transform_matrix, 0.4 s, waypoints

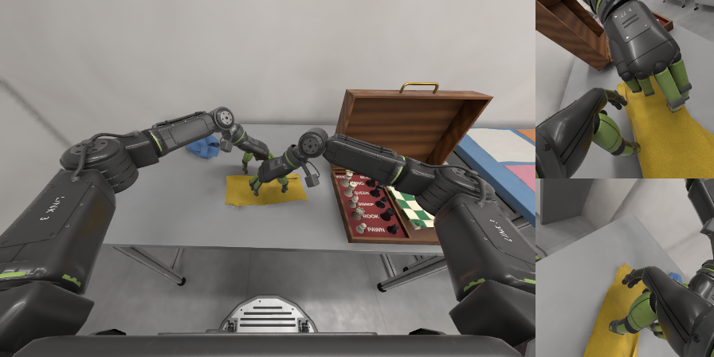R 463 -8 58, 8 3 -100, -6 100 2, 76, tips 15 1 124, 24 92 126, 7 92 125, -10 40 66, -21 39 59. L 559 33 55, -8 0 -100, -11 99 1, 76, tips 15 -1 124, 24 -92 125, 7 -92 125, -10 -40 66, -21 -39 59. Base. Head 0 49. Camera 102 0 533, 66 0 -75, 0 -100 0
right matrix: -0.995 -0.063 0.080 0.463 -0.060 0.998 0.028 -0.008 -0.082 0.023 -0.996 0.058; gripper: 0.076; thumb: 0.015 0.001 0.124; index: 0.024 0.092 0.126; middle: 0.007 0.092 0.125; ring: -0.010 0.040 0.066; little: -0.021 0.039 0.059
left matrix: -0.991 -0.111 -0.076 0.559 -0.111 0.994 0.001 0.033 0.076 0.009 -0.997 0.055; gripper: 0.076; thumb: 0.015 -0.001 0.124; index: 0.024 -0.092 0.125; middle: 0.007 -0.092 0.125; ring: -0.010 -0.040 0.066; little: -0.021 -0.039 0.059
base: 0.000 0.000 0.000
head: -0.001 0.850

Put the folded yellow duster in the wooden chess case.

right matrix: -0.993 -0.080 0.083 0.467 -0.077 0.996 0.038 0.006 -0.086 0.031 -0.996 0.026; middle: 0.007 0.093 0.125
left matrix: -0.993 -0.090 -0.072 0.554 -0.090 0.996 0.003 0.021 0.071 0.009 -0.997 0.024; thumb: 0.015 -0.002 0.124
